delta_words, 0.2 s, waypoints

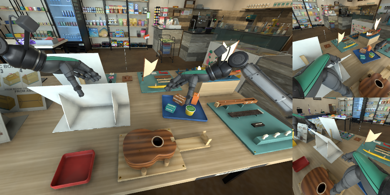R 133 261 369, -51 79 -33, -54 1 84, 96, tips 15 -12 123, 21 106 124, 4 106 125, -13 107 122, -28 104 102. L -201 208 346, 58 81 -7, -11 0 -99, 96, tips 15 12 123, 21 -106 124, 4 -106 125, -13 -107 122, -28 -104 102. Base. Camera 524, 2 61 80, 100 -3 0

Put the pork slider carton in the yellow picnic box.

R right 10 up 1 near 5 tipaway 0t500500500i500500500m500500500r500500500l500500500 L right 10 up 5 near 5 tipaway 0 B516441479
